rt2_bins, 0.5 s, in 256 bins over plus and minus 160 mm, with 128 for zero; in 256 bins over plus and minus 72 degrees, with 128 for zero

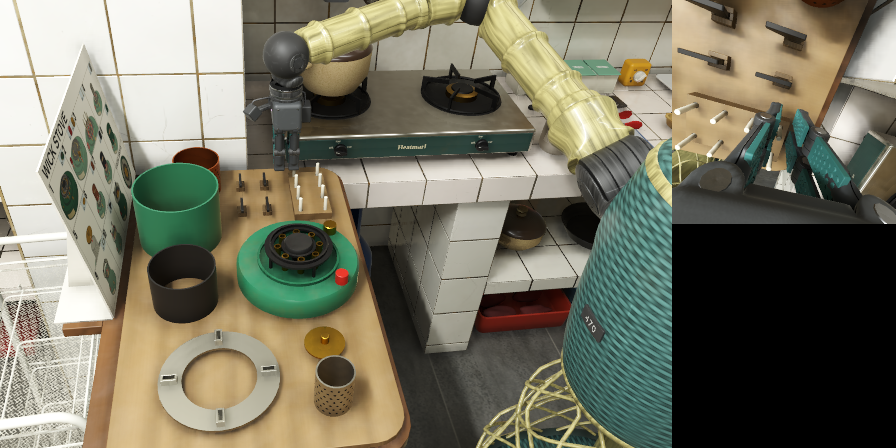R 637 -512 71, -1 0 -100, 0 -100 0, 17. Camera 756 587 800, -16 -76 -63, -98 16 6

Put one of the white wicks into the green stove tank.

0 128 129 124 128 128 128 216
